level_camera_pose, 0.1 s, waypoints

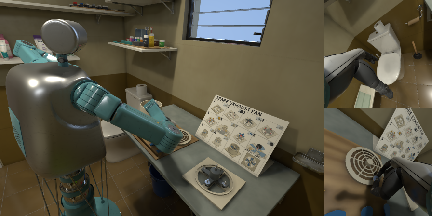R 62 567 834, 0 100 0, 99 0 11, 7, tips 18 31 107, 18 61 108, 6 45 63. L -540 470 1222, 0 100 0, -28 0 -96, 96, tips 15 12 123, 21 -106 124, 4 -106 125. Base. Camera 627, 2 42 91, 100 -4 0
R515642458500600500599500511007t500500500i500500500m500500500 L365617555500600500472500404096t500500500i500500500m500500500 B500500500

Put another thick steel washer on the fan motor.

R528642446500600500600500492000t500503498i501495498 L365617555500600500471500404096
